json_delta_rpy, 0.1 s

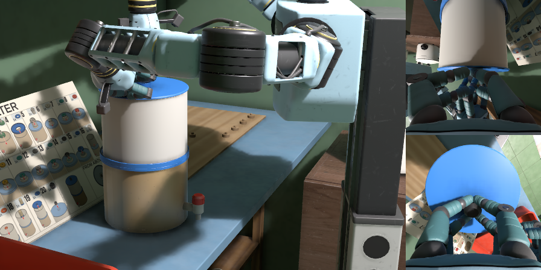R 406 45 337, 0 0 -100, -51 86 0, 0, tips 19 -7 129, 19 7 130, -19 10 130, -19 -11 130. L 422 128 321, -14 -81 -57, 98 -18 0, 0, tips 1 0 133, 19 -13 105, -19 -13 106, -19 13 106. Base. Camera 169 1370 640, 8 -95 -31, -100 -8 1

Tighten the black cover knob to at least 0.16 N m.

{"right": {"position": {"x": 0.2, "y": 0.5, "z": -0.1}, "rotation": {"roll": -0.1, "pitch": 0.0, "yaw": -11.6}}}
